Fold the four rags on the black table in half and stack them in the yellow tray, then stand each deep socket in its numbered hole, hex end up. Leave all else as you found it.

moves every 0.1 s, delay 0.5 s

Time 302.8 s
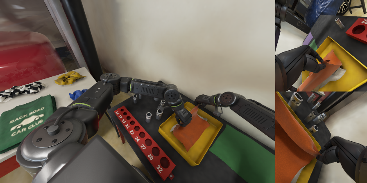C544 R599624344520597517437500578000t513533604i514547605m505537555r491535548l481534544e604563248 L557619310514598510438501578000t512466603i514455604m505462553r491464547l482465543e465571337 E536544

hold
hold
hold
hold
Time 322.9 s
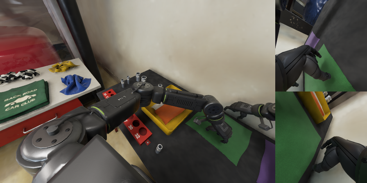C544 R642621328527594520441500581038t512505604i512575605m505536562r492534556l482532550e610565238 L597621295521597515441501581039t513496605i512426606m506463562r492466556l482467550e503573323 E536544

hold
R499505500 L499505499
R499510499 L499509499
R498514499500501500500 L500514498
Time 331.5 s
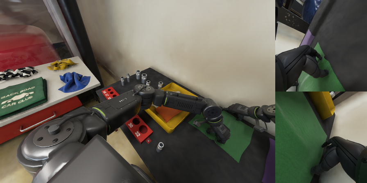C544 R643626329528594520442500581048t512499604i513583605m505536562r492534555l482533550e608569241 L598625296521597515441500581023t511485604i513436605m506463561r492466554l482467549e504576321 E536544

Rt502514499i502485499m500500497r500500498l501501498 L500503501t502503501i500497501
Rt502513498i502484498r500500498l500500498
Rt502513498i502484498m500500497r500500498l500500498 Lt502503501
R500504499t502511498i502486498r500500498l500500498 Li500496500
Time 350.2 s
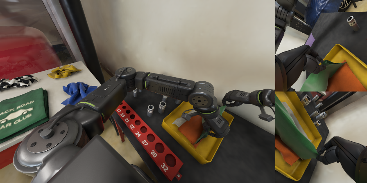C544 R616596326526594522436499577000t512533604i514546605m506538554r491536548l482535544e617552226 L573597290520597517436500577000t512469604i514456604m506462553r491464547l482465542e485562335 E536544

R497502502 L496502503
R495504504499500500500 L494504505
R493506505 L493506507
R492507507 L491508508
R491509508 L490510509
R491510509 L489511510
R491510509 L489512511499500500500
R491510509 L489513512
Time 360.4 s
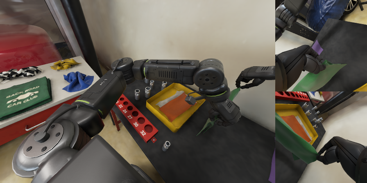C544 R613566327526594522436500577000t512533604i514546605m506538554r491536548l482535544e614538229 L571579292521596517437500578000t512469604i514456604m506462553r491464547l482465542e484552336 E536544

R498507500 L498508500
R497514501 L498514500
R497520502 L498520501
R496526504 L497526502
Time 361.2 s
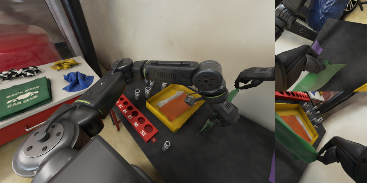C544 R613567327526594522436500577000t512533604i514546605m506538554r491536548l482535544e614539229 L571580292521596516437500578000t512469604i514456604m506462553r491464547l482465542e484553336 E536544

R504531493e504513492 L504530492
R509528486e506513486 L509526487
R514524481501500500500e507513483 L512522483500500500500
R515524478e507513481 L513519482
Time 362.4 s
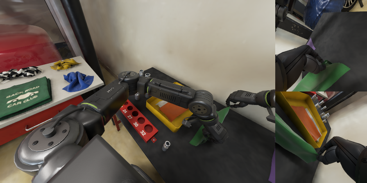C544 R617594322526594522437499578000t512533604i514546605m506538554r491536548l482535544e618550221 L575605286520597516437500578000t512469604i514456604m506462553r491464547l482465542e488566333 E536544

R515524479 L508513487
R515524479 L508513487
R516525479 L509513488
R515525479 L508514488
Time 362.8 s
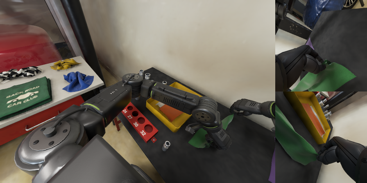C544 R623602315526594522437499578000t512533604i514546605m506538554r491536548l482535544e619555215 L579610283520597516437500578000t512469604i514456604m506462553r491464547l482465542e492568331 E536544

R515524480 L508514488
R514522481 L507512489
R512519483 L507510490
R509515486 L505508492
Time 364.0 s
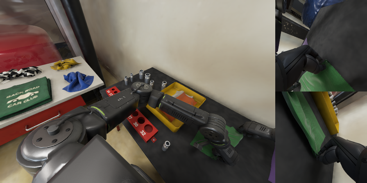C544 R636622299526594522437499578000t512533604i514546605m506538554r491536548l482535544e620564204 L586621273520597516437500578000t512469604i514456604m506462553r491464547l482465542e501575324 E536544

Rt501498500i500501499m500498503r500500502l501499503
Rt500492501i499507500m500499506r500499505l500499503
Rt500490501i499509501m499500504r500499503l500499505
Rm499501503
Rm500500502r500500502l500499502
Rm500500502l500500501
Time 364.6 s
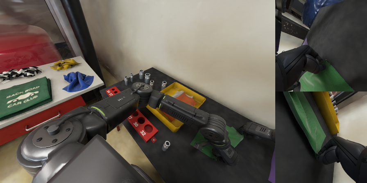C544 R636623299526594522437499578000t512533604i514546605m506537555r491536549l482534544e620563204 L587622273520597516437500578000t512469604i514456604m506462553r491464547l482465542e501575324 E536544

hold
Rm500500501r500500501
hold
Rt500496500i500504500
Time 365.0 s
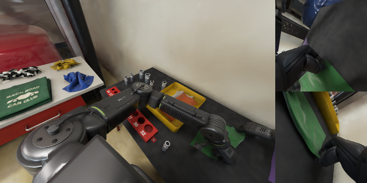C544 R636623299526594522437499578009t512524605i513554606m505537560r491535552l482533549e620563204 L587622273520597516437500578000t512469604i514456604m506462553r491464547l482465542e501575324 E536544

Rt500495500i500506500r500499501
hold
hold
hold
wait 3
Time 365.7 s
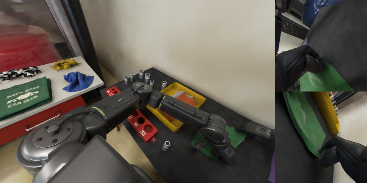C544 R636623299526594522437499578014t512520605i513558606m505537562r491534555l482533550e620563204 L587622273520597516437500578000t512469604i514456604m506462553r491464547l482465542e501575324 E536544

R498495500t500498500i500501500
R498491501
R497484501500500499500t500496500i499503500
R496479503t500499500i499501500
R492476506t500495500i500506500
R487477511t500499500i500501500
R481484517t500496500i500504500
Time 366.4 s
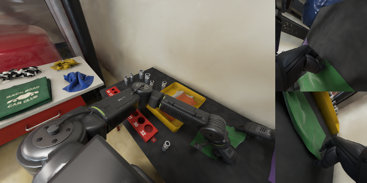C544 R636622299526594522437499578019t512517605i513561606m505537562r492534555l482533550e620563204 L587622273520597516437500578000t512469604i514456604m506462553r491464547l482465542e501575324 E536544

R477492521t500499500i500500499
R475498523t500497500i500503500
R474501524t500499500i500501500
R473502524t500498500i500502500e498497525
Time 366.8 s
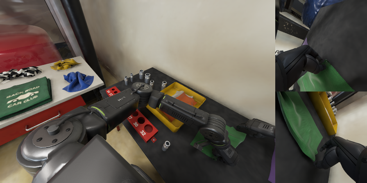C544 R635617300527594522437500578024t512514605i512565606m505537562r492534555l482533550e620561203 L587622273520597516437500578000t512469604i514456604m506462553r491464547l482465542e501575324 E536544

R473504524e497499524
R475508522e496500523
R478514519
R484519513
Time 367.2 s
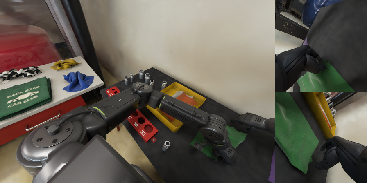C544 R628614306527594522437500578027t512512605i512567606m505537562r492534555l482533550e620560207 L587622273520597516437500578000t512469604i514456604m506462553r491464547l482465542e501575324 E536544

R490522507
R495520502
R497516501
R498510500
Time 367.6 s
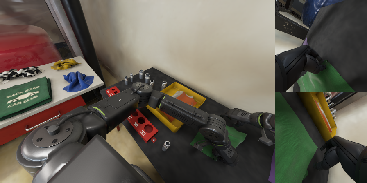C544 R621616313527594522437500578029t512510605i512568605m505537562r492534555l482533550e619560214 L587622273520597516437500578000t512469604i514456604m506462553r491464547l482465542e501576323 E536544

hold
hold
hold
hold
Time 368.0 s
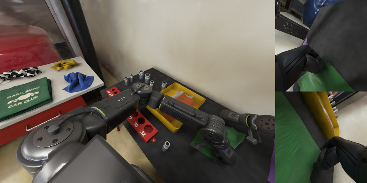C544 R618623316527594522437500578029t512510605i512568605m505537562r492534555l482533550e618563218 L587623273520597516437500578000t512469604i514456604m506462553r491464547l482465542e501576323 E536544

Ri500501500
R499501500
R499502500
R500503500
R500502500
R500502500
R500503500t500499500
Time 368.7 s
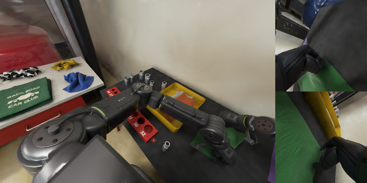C544 R618625316527594522437500578029t512510605i512568605m505537562r492534555l482533550e618565218 L587623273520597516437500578000t512469604i514456604m506462553r491464547l482465542e501576323 E536544

hold
Rt501499500
R500502500499500500500
hold
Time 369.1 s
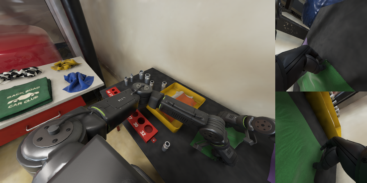C544 R618626316527594522437500578030t512510605i512569605m505537562r492534555l482533550e618565219 L587623273520597516437500578000t512469604i514456604m506462553r491464547l482465542e501576323 E536544

Rt501498500
hold
hold
Rt500502500i500498500
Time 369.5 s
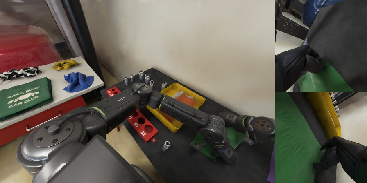C544 R618627317527594522437500578030t512510605i512569605m505537562r492534555l482533550e618565219 L587623273520597516437500578000t512469604i514456604m506462553r491464547l482465542e502576324 E536544

Rt501508500i501492500m500500499r500500499l501500499
Rt501514498i501486498m500500497r500500497l501500498
Rt501516498i501484498
Rt502516497i502484497m500500497l501500498
R499502500i501490499m500500497r500500498l501500498
Rt501506499r500500498
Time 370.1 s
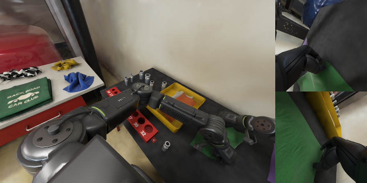C544 R618627317527594521437500578030t512510604i512569605m505537562r492534555l482533550e618565219 L587623273520597516437500578000t512469604i514456604m506462553r491464547l482465542e502576324 E536544

Rt500500501i500497500m500500497r500500498l500500498
Rt499497501i500498500r500500498l500500498
R500503499t499497501i500499500m500501499r500501498l500501499
Rt499497501m500500501r500501500
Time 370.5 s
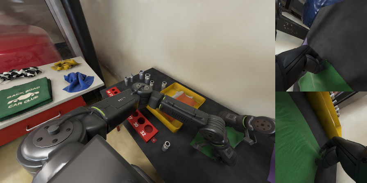C544 R618627317527594521437500578009t513525603i513557604m505537559r492534553l483533547e618565219 L587623273520597516437500578000t512469604i514456604m506462553r491464547l482465542e501576323 E536544

Rt500497502i500500501m500500502l500500501
Rt500496501i500501501
R500502500t500494501i500502501m500500502r500500503l500499503
Rt500492501i500504501m500500502l500499503
Rt500493501i500505501r500500503l500500503
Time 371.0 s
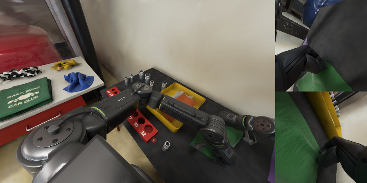C544 R618627317527594522437500578007t513527603i513556604m505537556r492534550l482534545e618566219 L587623273520597516437500578000t512469604i514456604m506462553r491464547l482465542e502576323 E536544

Rt500493501m500500502
Rt500494501i500506501r500500502l500500502
Rt501494501i500507501m500500502
Rt501494501i500508501m500500502
Rt501497501i500506501
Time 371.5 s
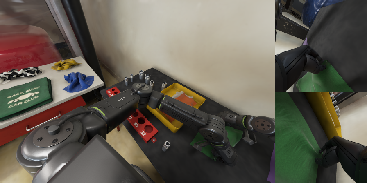C544 R618627317527594522437500578010t513524604i513556605m506536558r492534552l482533548e618566219 L587623273520597516437500578000t512469604i514456604m506462553r491464547l482465542e502576324 E536544

Ri499506501m500500502
Rt500501500i499501500
Rt501508498i500494499m499500500r500500499l501500499
Rt501514496i501489497m500500497r500500497l501500498
R499502500t502516496i502487497
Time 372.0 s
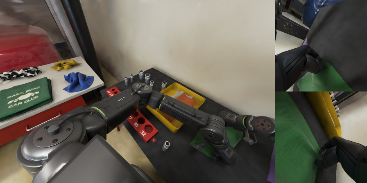C544 R619626317527594521437500578014t512520604i513557605m506536561r492534555l482533550e618565220 L587623273520597516437500578000t512469604i514456604m506462553r491464547l482465542e502576324 E536544

Ri502488497m500500497l501500498
Ri502490497m500500497r500500498l501500498
R500502498t500504499i501491497r500500498
Rm500500497r500500498l500500498
Rt500504499i501492498r500500498l500500498
R500503499t500503500i501493499m500500497r500500498l500500498
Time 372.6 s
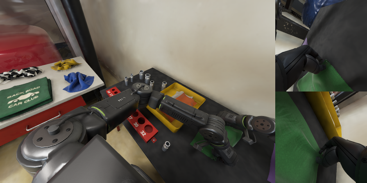C544 R618627317527594521437500578001t513531602i513553604m505536560r492534553l482533549e618565219 L587623273520597516437500578000t512469604i514456604m506462553r491464547l482465542e502576323 E536544

Rt500500501i501495499r500500498l500500498
R500503499t500499501i500497500m500501498
Rt500498501m500501500
Rt500495501i500500501m500500502r499500503l500500502
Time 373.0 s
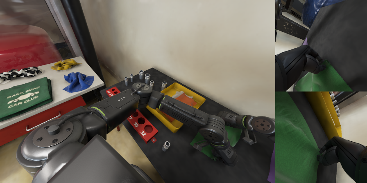C544 R618627317527594521437500578000t513534601i513549603m505536556r492534551l483533546e618566219 L587623273520597516437500578000t512469604i514456604m506462553r491464547l482465542e502576323 E536544

Rt499493502i499503501m500499505l500499503
Rt499493502i499505501m500500508r500500506l500500505
Rt499494502
R500503500t500495501i499506501
Rt500494501i499506501l500500501
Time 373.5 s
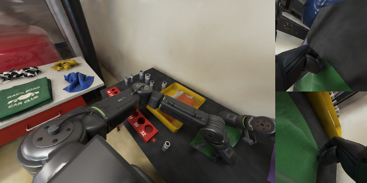C544 R619627317527594522437500578000t513533602i513549604m506537553r492534548l482533544e618566219 L587623273520597516437500578000t512469604i514456604m506462553r491464547l482465542e502576323 E536544

Rt500493502i499507502r500500501l500500501
Rt500492502
Rt500500501i500500501
R499503500t500503501i500498501
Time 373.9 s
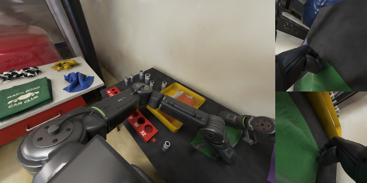C544 R619627317527594522437500578001t512529604i513550604m506537561r492534555l482533549e618566219 L587623273520597516437500578000t512469604i514456604m506462553r491464547l482465542e502576324 E536544

R499502500
Rt500505500i500497500
Rt501507499i501495500
Rt501507499i501494500
Rt501507500i501494500
R500503499i501493499
R500502499
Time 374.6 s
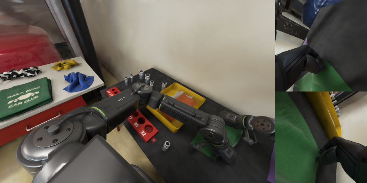C544 R619626317527594521437500578001t512529605i513549605m506537562r492534555l482533550e618565220 L587623273520597516437500578000t512469604i514456604m506462553r491464547l482465542e502576324 E536544

Rt502510497i502487496r500500499l500500499
Rt503516494i503482493m500500497r500500497l501500498
Rt503519492i503480492
R498502500l501500498
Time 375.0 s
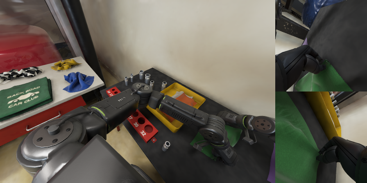C544 R618626317527594521437500578000t512532605i513547606m506537562r492534555l482533550e618565219 L587623273520597516437500578000t512469604i514456604m506462553r491464547l482465542e502576324 E536544

Ri503481492m500500497r500500498l500500498
R498503500r500500498l500500498
R498503500500500500500m500500497r500500498l500500498
Rm500500497r500500498l500500498
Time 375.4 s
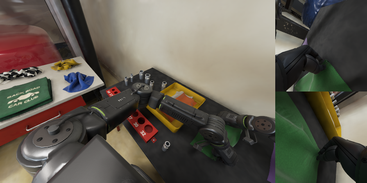C544 R619626317527594521437500578000t511533606i514545606m506537561r492534554l482533549e618565219 L587623273520597516437500578000t512469604i514456604m506462553r491464547l482465542e501576323 E536544

Rr500500498
Rm500500498r500500498l500501498
Rm500501498
Rr499501499
Rl500501499
Rr500501499
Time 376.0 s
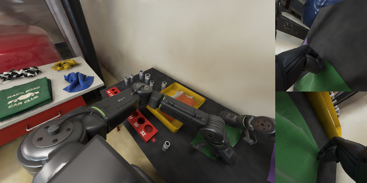C544 R619626317527594521437500578000t511533605i514544606m506537555r492533550l482533545e618565219 L587623273520597516437500578000t512469604i514456604m506462553r491464547l482465542e501576324 E536544

R499500499r500501499 L499498500
R500496498 L500496499
R501489496r500501499l500501500 L500492499
R503481494 L501488497
R504473491r500501499 L502483495
R505467490 L503479493
R507462488 L505478493
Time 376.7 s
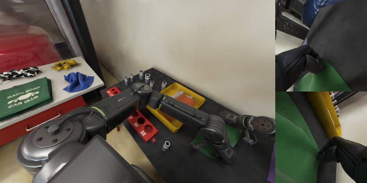C544 R619626317527594521437500578000t511533605i514544606m506538553r492535548l482535543e618565219 L587623273520597516437500578000t512469604i514456604m506462553r491464547l482465542e501576324 E536544

R508461487 L505479493
R509460486 L506480493
R509461485500500501500e503484487 L505482492499501500500
R510461485 L505483491
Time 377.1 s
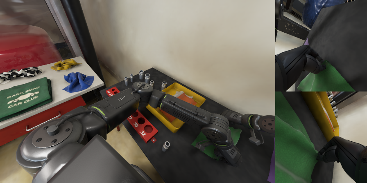C544 R619621314527594521437500578000t511533605i514544606m506538553r492536547l482535543e618563217 L587619272520597516437500578000t512469604i514456604m506462553r491464547l482465542e502574323 E536544

R510461484 L505485492
R510461484 L505486492500500500500
R510461483 L506486492
R510462483 L506484491
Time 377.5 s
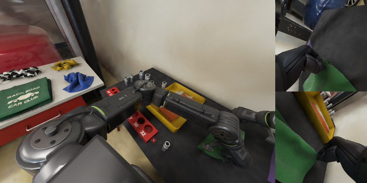C544 R622609311527594521437500578000t511533605i514543606m506538553r492536547l482535543e620559212 L589613270520597516437500578000t512469604i514456604m506462553r491464547l482465542e505571322 E536544

R511462483 L507483490e510485494
R511462484 L507483489e511479494
R511462484 L507484490e512478493
R511462483 L507484489e510482493
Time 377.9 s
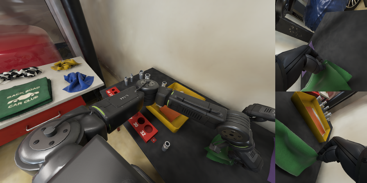C544 R626597306526594522437500578000t511533605i514543606m506538553r492536547l482535543e620554207 L591608267520597515438500578000t512469604i514456604m506462553r491464547l482465542e507569321 E536544

R510462483 L507484489e511487491
R512463481 L509484487e512488489
R514467479 L511484484e515491485
R518473475 L514486480e518488481
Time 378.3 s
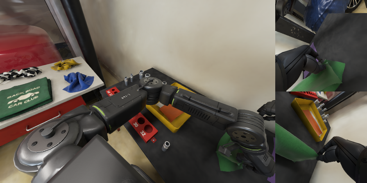C544 R630585301526594522437499578000t511533605i514543606m506538553r492536547l482535543e621551203 L594603265520597516437500578000t512469604i514456604m506462553r491464547l482465542e510565319 E536544

R520480472 L516488477
R522487471 L517491476e519484477
R520492472 L517494477e518487478
R517495476 L514496480
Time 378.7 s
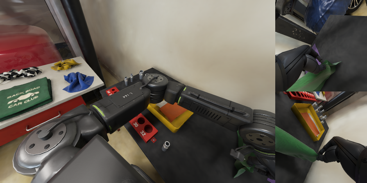C544 R634574295526594522437500578000t511533605i514543606m506538553r492536547l482535543e620547200 L597598261520597516437500578000t511468604i514456604m506462553r491464547l482465542e514559317 E536544

R513497481 L511497484
R509497487 L507497489
hold
hold
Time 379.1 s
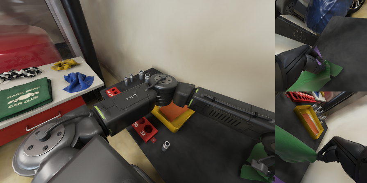C544 R640568287526594522437499578000t511533605i514543606m506538553r492536547l482535543e620546195 L602595254520597516438500578000t511468604i514456604m506462553r491464547l482465542e519556311 E536544

hold
hold
hold
hold
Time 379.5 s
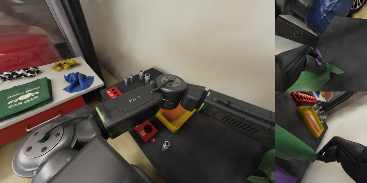C544 R645567281526594522437500578000t511533605i514543606m506538553r492536547l482535543e619546192 L606594250520597516437500578000t511468604i514456604m506462553r491464547l482465542e523553305 E536544

L498500500
hold
hold
hold
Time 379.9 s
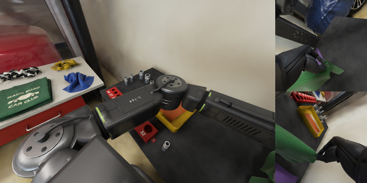C544 R645567281526594521437500578000t511533605i514543606m506538553r492536547l482535543e619546191 L606594249520597516437500578000t511468604i514456604m506462553r491464547l482465542e524553304 E536544

hold
hold
hold
hold
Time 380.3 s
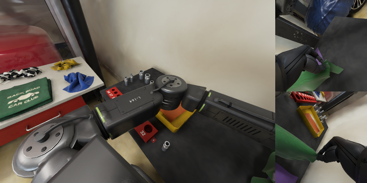C544 R645567281526594521437500578000t511533605i514543606m506538553r492536547l482535543e619546191 L606594249520597516437500578000t511468604i514456604m506462553r491464547l482465542e524553305 E536544

hold
hold
hold
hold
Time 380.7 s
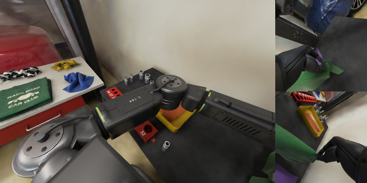C544 R645567281526594521437500578000t511533605i514543606m506538553r492536547l482535543e619546191 L606594249520597516437500578000t511468604i514456604m506462553r491464547l482465542e524553305 E536544

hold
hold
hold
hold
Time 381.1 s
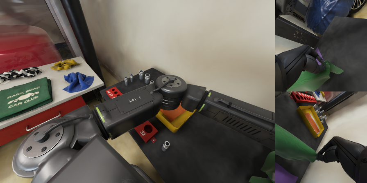C544 R645567281526594521437500578000t511533605i514543606m506538553r492536547l482535543e619546191 L606594249520597516437500578000t511468604i514456604m506462553r491464547l482465542e524553305 E536544

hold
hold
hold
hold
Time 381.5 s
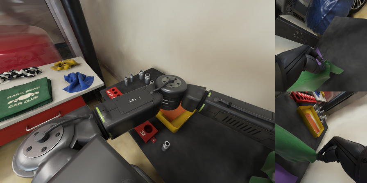C544 R645567281526594521437500578000t511533605i514543606m506538553r492536547l482535543e619546191 L606594249520597516437500578000t511468604i514456604m506462553r491464547l482465542e524553305 E536544

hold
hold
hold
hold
R498503500 L498503500
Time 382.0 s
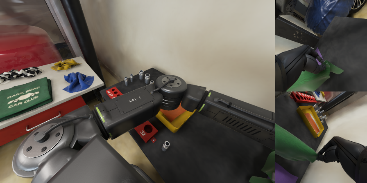C544 R645567281526594521437500578000t511533605i514543606m506538553r492536547l482535543e619546191 L606594249520597516437500578000t511468604i514456604m506462553r491464547l482465542e524553305 E536544

R498507501 L497507501
R496513503 L495514503
R494517506500500499500 L493518506
R490519511 L489521511
R486521516e501503506 L486522516
